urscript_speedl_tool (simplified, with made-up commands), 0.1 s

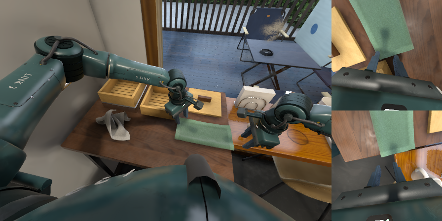R 301 454 249, -7 99 11, 19 -10 98, 34. L 71 469 368, 19 98 4, -76 17 -63, 38. Base. Head 11 49. Camera 535, 0 75 66, 100 0 0

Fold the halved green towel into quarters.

right: speedl(in_tool([-0.049, -0.108, -0.061, 0.11, -0.10, 0.00]), a=5)
right: rq_move(177)
left: speedl(in_tool([0.008, 0.012, -0.002, -0.09, 0.06, 1.11]), a=5)
left: rq_move(166)
set_base([0.000, 0.000, 0.00])
set_head([0.00, 0.00])
